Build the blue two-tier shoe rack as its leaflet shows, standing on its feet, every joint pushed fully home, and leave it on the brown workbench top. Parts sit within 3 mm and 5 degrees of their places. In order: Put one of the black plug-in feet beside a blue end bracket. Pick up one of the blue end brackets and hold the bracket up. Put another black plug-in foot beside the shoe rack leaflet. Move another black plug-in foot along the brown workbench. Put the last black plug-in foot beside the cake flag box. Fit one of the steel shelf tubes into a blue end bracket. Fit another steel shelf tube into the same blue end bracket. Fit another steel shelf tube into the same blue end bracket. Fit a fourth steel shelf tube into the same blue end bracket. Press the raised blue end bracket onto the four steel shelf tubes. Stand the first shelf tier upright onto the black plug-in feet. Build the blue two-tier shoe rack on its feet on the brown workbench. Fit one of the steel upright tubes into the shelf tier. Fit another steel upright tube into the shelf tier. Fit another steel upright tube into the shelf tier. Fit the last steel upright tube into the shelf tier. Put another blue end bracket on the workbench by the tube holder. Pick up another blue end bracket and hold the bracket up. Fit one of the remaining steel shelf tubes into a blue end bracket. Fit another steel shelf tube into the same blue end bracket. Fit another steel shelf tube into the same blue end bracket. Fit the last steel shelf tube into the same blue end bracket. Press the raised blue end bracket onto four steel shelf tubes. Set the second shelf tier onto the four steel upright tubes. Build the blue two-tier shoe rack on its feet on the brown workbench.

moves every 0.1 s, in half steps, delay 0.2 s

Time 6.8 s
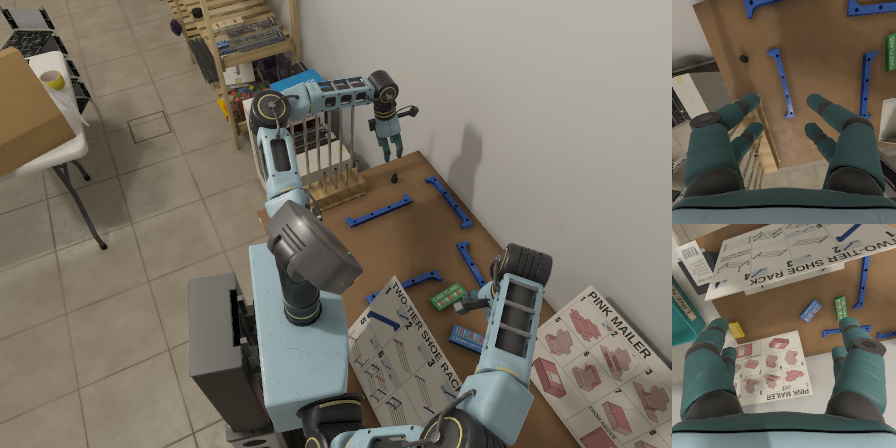C554 R571717343500600500481500598112t519434631i519566631m481566631r481434631e536659274 L539756501522598504525498403045t519530631i519469632m481469632r481531632e459690463

L531624585511468476500t500499499i500502499m500502499r500498499
L531624585512462477500t500496499i500508498m500508498r500492498
L531624585512458477500t500502501i500499500m500499500r500501500
L529618579513456480500t500501501i500499501m500499501r500501501
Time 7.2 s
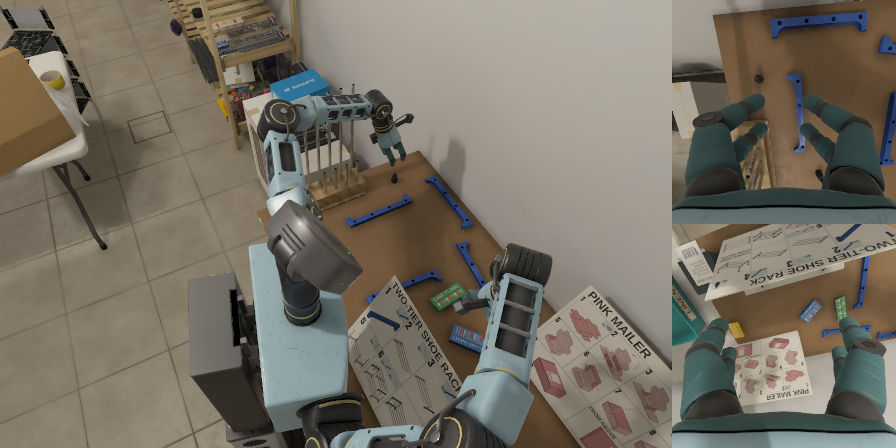C554 R571717343500600500481500598112t519434631i519566631m481566631r481434631e536659274 L544776516533594513542498409036t519526630i519474630m481474630r481526630e464701468

L525608571512458484500
L518588556511462488500
L513566540510470493500
L508540523508480496500
